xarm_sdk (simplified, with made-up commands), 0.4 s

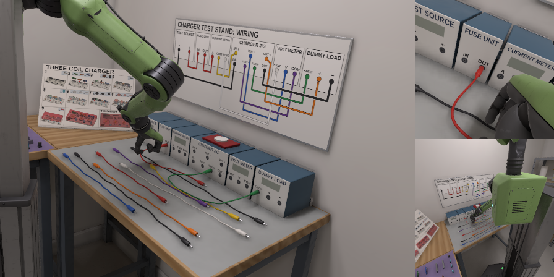R 294 -446 43, 19 14 -97, 45 -89 -4, 11, tips 17 29 106, 17 65 108, 6 43 75, -10 41 66. Base. Camera -970 -275 536, 91 -29 -31, -27 -96 11
arm.set_servo_cartesian([294.2, -445.9, 42.7, -177.7, -13.7, 26.3])
arm.set_gripper_position(95)
arm.move_thumb(17.1, 28.7, 106.3)
arm.move_index(17.4, 65.3, 107.7)
arm.move_middle(6.5, 43.4, 74.6)
arm.move_ring(-10.1, 40.6, 66.3)
base.move(0.0, 0.0, 0.0)

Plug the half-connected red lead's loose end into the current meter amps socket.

arm.set_servo_cartesian([294.4, -446.5, 39.8, -177.7, -13.8, 26.2])
arm.set_gripper_position(94)
arm.move_thumb(17.0, 28.5, 106.4)
arm.move_index(17.1, 65.4, 107.6)
arm.move_middle(6.4, 43.5, 74.7)
arm.move_ring(-10.1, 40.6, 66.4)
base.move(0.1, 0.0, 0.0)
